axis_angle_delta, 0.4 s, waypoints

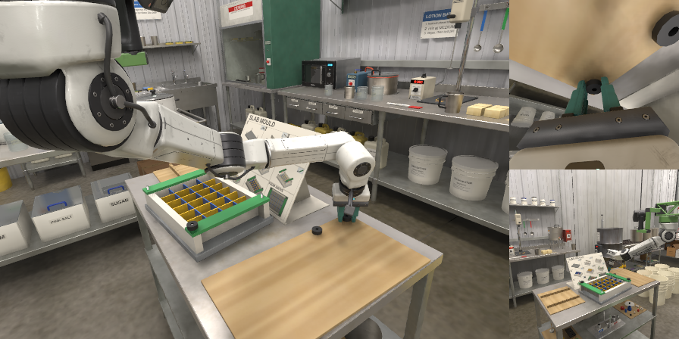R 941 104 25, 21 25 -95, -77 64 0, 28. Base. Camera 331 -412 526, 46 79 -39, 85 -53 -7

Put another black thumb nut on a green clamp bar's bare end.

position: -0.8 0.5 5.0; rotation: -0.12 -0.30 -0.95 0.6; gripper: 0.1
base: 0.0 0.0 0.0
